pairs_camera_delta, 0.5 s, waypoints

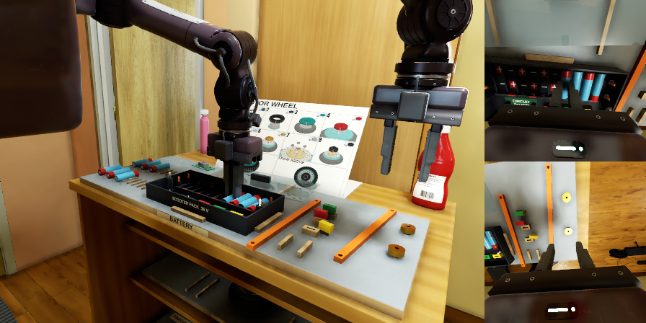R 243 12 454, -3 96 27, 81 18 -56, 40. L -19 63 652, -3 96 27, 81 18 -56, 10. Base. Camera 280, 3 -96 -26

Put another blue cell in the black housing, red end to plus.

R: position x=+2 y=+0 z=+2 rotation rx=-0.1 ry=+0.0 rz=+0.0 | L: position x=-23 y=-55 z=+12 rotation rx=+0.0 ry=+0.0 rz=+0.1 grip=+22 | base forward=+0 left=+0 turn_left=+0.0
